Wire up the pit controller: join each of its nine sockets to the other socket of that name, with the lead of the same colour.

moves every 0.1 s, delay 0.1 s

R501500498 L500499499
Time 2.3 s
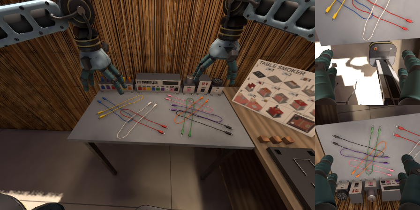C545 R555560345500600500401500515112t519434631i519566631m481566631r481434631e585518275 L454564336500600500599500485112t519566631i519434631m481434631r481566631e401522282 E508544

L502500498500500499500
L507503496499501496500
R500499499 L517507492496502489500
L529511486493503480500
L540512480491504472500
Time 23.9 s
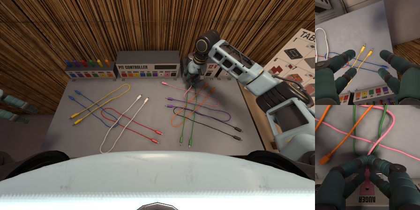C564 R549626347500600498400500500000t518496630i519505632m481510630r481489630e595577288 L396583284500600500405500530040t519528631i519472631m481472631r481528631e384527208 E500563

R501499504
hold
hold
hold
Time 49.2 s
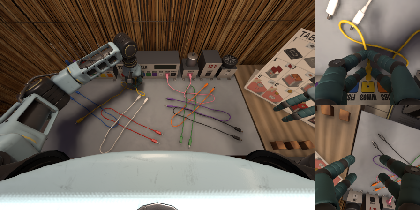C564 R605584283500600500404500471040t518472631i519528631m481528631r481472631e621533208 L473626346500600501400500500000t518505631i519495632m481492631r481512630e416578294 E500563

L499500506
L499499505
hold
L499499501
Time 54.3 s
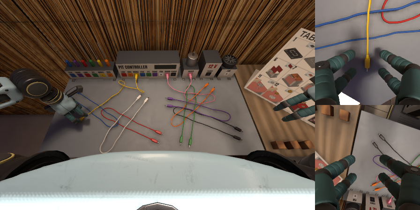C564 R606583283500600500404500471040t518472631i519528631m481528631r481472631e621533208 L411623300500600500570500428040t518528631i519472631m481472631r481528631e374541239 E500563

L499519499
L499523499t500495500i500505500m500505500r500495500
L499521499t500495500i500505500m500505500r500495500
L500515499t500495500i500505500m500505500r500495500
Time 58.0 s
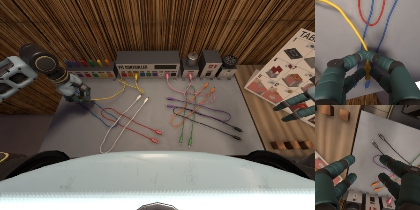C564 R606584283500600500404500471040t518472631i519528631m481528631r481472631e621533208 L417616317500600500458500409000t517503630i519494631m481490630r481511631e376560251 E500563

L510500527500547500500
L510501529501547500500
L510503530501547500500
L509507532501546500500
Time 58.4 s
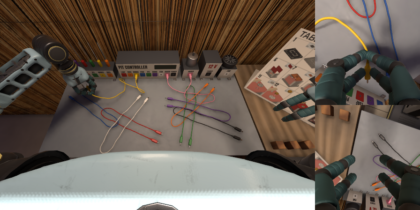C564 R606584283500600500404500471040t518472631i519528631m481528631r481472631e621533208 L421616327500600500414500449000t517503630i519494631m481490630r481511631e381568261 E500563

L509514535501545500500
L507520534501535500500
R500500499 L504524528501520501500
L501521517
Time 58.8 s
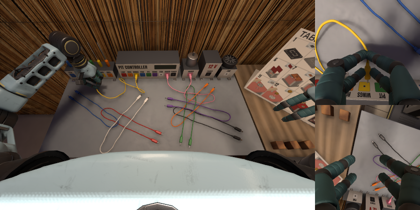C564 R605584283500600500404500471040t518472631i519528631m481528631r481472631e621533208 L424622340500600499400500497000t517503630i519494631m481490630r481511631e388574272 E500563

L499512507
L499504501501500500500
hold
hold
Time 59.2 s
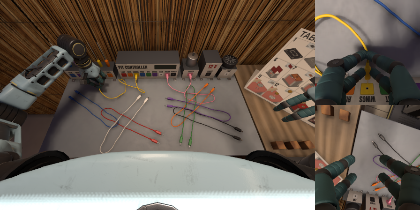C564 R606584283500600500404500471040t518472631i519528631m481528631r481472631e621533208 L424626343500600500400500500000t517503630i519494631m481490630r481511631e391576275 E500563

hold
L500500505501500500500
L500500509502500500500
L500500510
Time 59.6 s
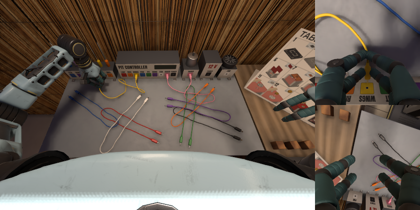C564 R606584283500600500404500471040t518472631i519528631m481528631r481472631e621533208 L424626344500600500400500500000t517503630i519494631m481490630r481511631e391576275 E500563

L500499508
L500499507
L500499505
L500500503
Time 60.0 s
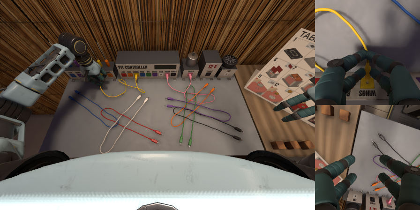C564 R606584283500600500404500471040t518472631i519528631m481528631r481472631e621533208 L424626348500600501400500500000t517503630i519494631m481490630r481511631e393576277 E500563

hold
hold
hold
L500500502
L500499504
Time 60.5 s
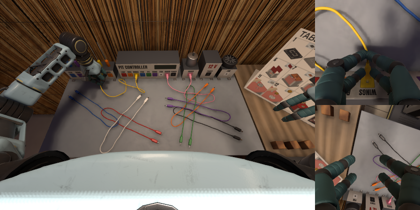C564 R606584283500600500404500471040t518472631i519528631m481528631r481472631e621533208 L424626348500600501400500500000t517503630i519494631m481490630r481511631e394576278 E500563

L499499507
L499499509t501465469
L500499511
L500500512
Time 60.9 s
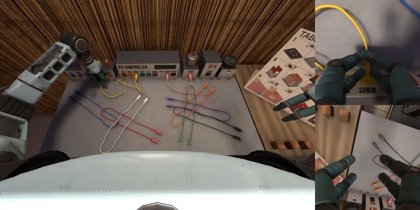C564 R606584283500600500404500471040t518472631i519528631m481528631r481472631e621533208 L424626350500600501400500500000t518502630i519494631m481490630r481511631e395576280 E500563

L499500510
hold
L499500505
L499500501
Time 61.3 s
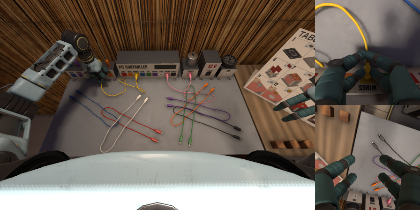C563 R606584283500600501404500471040t518472631i519528631m481528631r481472631e621533210 L425626353500600501400500500000t518502630i519494631m481490630r481511631e397576282 E500563

L500500499
L500500497
hold
hold
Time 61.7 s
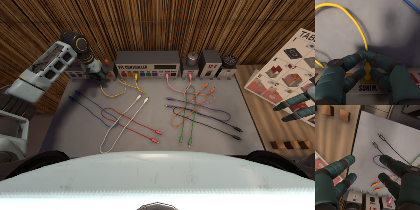C564 R606584283500600500404500471040t518472631i519528631m481528631r481472631e621533208 L425626351500600501400500500000t518502630i519494631m481490630r481511631e395576280 E500563

hold
L500499498t501466470i500548446m500547452r500452451
Lt501477482i500539465m500538469r500461468
L500498498t501503497i500509491m500510493r500489492
L500496498t501523501i500482499m500485500r500514500
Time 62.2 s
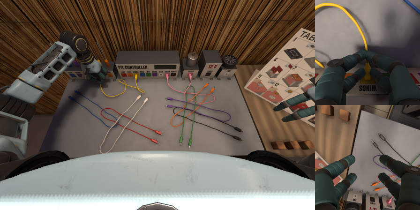C564 R606584283500600500404500471040t518472631i519528631m481528631r481472631e621533208 L425626350500600502400500500000t518502629i519494631m481490630r481511631e395576279 E500563

L500488497t501526502i500477501m500481501r500518501
L498480495500498500500i500479502m500479501r500519501
L488477488500489500500t500508501m500490501r500510501
L477481482500479500500m500497500r500503500
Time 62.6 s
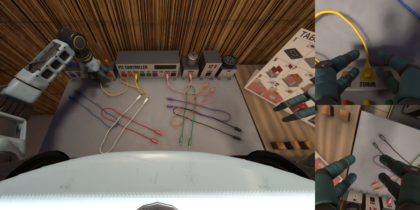C564 R606584283500600500404500471040t518472631i519528631m481528631r481472631e621533208 L424622350500600502400500500034t519527631i519476631m481474631r481526631e394575279 E500563

L469491479499470500500m500501500r500499500
L467500479499464499500
L467506480499462499500e482492476
L468508480500461500500
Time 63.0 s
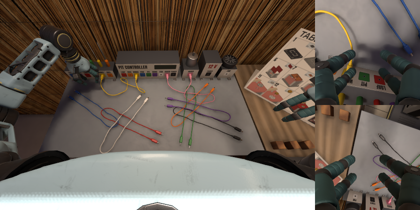C564 R606584283500600500404500471040t518472631i519528631m481528631r481472631e621533208 L415618343500600501406500467040t519529631i519472631m481471631r481529631e388573272 E500563

L468509480500462500500
L469509480500464500500
L471508482499471500500
L477505485499480500500
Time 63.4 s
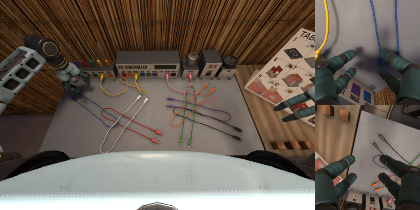C564 R606584283500600500404500471040t518472631i519528631m481528631r481472631e621533208 L403622336500600501432500427040t519528631i519472631m481471631r481528631e382569263 E500563

L485503490500489500500
hold
hold
hold
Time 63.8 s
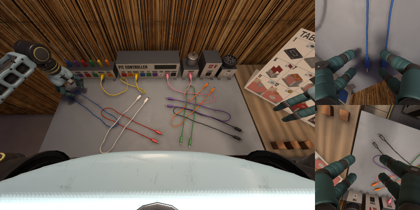C564 R606584283500600500404500471040t518472631i519528631m481528631r481472631e621533208 L397623333500600500447500415040t519528631i519472631m481471631r481528631e379567258 E500563

L500509499500499500500t500495500i500504500m500504500r500495500
L499518499
L499523499500498500500t500495500i500504500m500504500r500495500
L500521499t500495500i500504500m500504500r500495500
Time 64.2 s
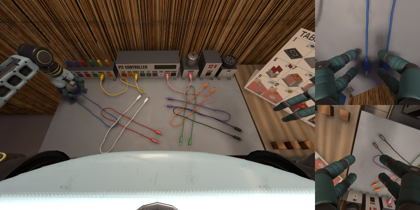C564 R606584283500600500404500471040t518472631i519528631m481528631r481472631e621533208 L396627333500600500448500415033t519524631i519475631m481474631r481525631e379568258 E500563

L500515499t500495500i500504500m500504500r500495500
L500509499t500495500i500504500m500504500r500495500
L500504499t500495500i500504500m500504500r500495500
L500502499t500495500i500504500m500504500r500495500
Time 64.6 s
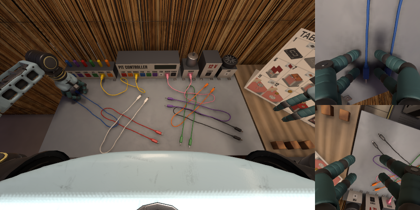C564 R606584283500600500404500471040t518472631i519528631m481528631r481472631e621533208 L396633333500600500449500414023t519518631i519479631m481479631r481519631e380570258 E500563

Lt500495500i500504500m500504500r500495500
Lt500495500i500504500m500504500r500495500
Lt500495500i500504500m500504500r500495500
Lt500495500i500504500m500504500r500495500
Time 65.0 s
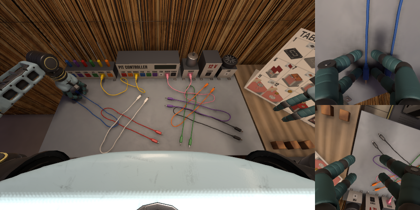C564 R606584283500600500404500471040t518472631i519528631m481528631r481472631e621533208 L396633333500600500449500414012t519512631i519484631m481483631r481513631e380570258 E500563

Lt500495500i500504500m500499500r500495500
Lt500495500i500504500r500497500
Lt500495500i500504501m500498500r500500499
Li500504501r500501500
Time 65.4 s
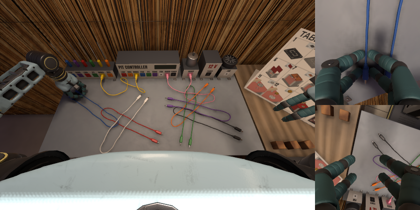C564 R606584283500600500404500471040t518472631i519528631m481528631r481472631e621533208 L396633333500600500449500414002t519506631i519488631m481483631r481510631e380570258 E500563

Lt500497500i500504500r500501500
Lt500495500i500506500
Li500507499
Li500507499
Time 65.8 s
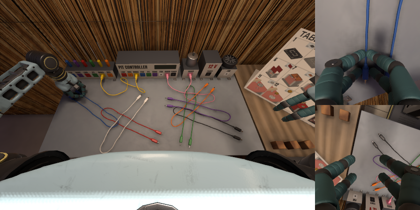C564 R606584283500600500404500471040t518472631i519528631m481528631r481472631e621533208 L396633333500600500449500414000t519504633i519490632m481482631r481511631e380570259 E500563

Li500509498
Lt500496498
Lt500481489i500527484m500523490r500477488
Lt500467476i500544463m500542472r500459468
Lt500460464i500550442m500549454r500453450
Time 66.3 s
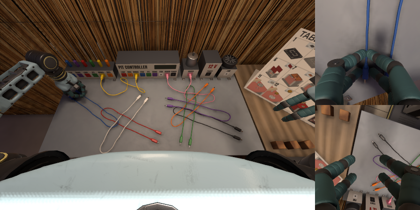C564 R606584283500600500404500471040t518472631i519528631m481528631r481472631e621533208 L396633333500600500449500414000t519504632i519492633m481485630r481508631e380570259 E500563

hold
Lt500462465i500549443
hold
hold
L500489499t500463466
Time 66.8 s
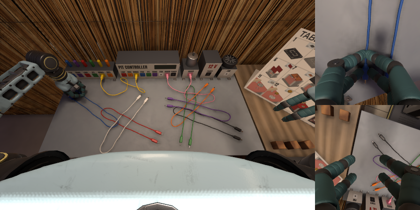C564 R606584283500600500404500471040t518472631i519528631m481528631r481472631e621533208 L396633333500600500449500414000t519502631i519493632m481486630r481507630e380570258 E500563

L500477499500502500500
L499465499500514500500
L497461500500527500500
L490466501500537500500
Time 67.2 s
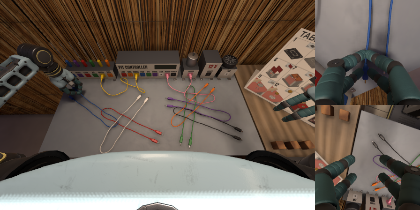C564 R606584283500600500404500471040t518472631i519528631m481528631r481472631e621533208 L396624333500600500441500419000t519502631i519493632m481486630r481507630e379568258 E500563

L482475504500542500500
L475487506500543500500
L471497508499543500500
L472510514500541501500
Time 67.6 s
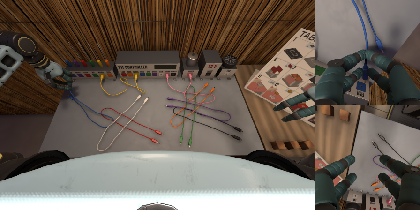C564 R606584283500600500404500471040t518472631i519528631m481528631r481472631e621533208 L390616335500600500409501460000t519502631i519493632m481486630r481507630e379565259 E500563

L476520518500537501500
L484525519500525501500
L492523517
L497515510
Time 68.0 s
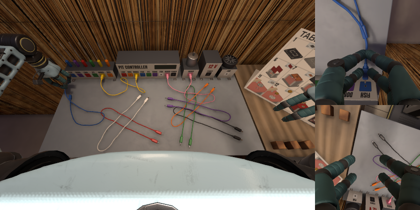C564 R606584283500600500404500471040t518472631i519528631m481528631r481472631e621533208 L382623341501600499400501499000t519502631i519493632m481486630r481507630e382568264 E500563

L500507504
hold
hold
L500499499501500500500
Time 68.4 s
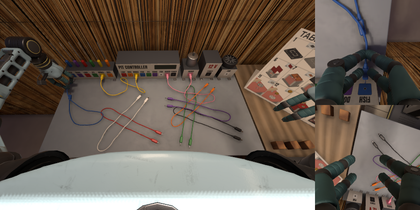C564 R606584283500600500404500471040t518472631i519528631m481528631r481472631e621533208 L381626343500600500400500500000t519502631i519493632m481486630r481507630e384570267 E500563

hold
hold
L501499504501499500500
L502499508502497500500
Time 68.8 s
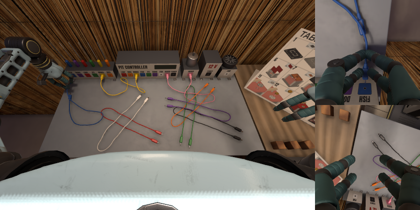C564 R606584283500600500404500471040t518472631i519528631m481528631r481472631e621533208 L381626343500600500400500500000t519502631i519493632m481486630r481507630e384570266 E500563

L502499509
L501499507
L500500506
L500500505
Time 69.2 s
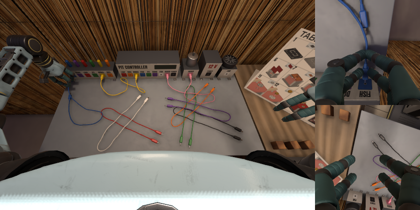C564 R606584283500600500404500471040t518472631i519528631m481528631r481472631e621533208 L382626346500600502400500498000t519502631i519493632m481486630r481507630e385570269 E500563

L500499503
hold
hold
hold
L500500502
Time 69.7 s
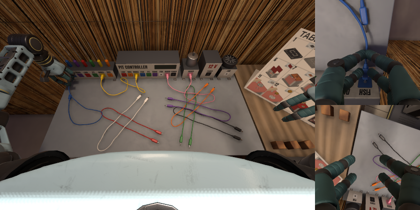C564 R606584283500600500404500471040t518472631i519528631m481528631r481472631e621533208 L382626348500600502400500498000t519502631i519493632m481486630r481507630e386571270 E500563

L500500504
L500500507
L500499510
L500500512
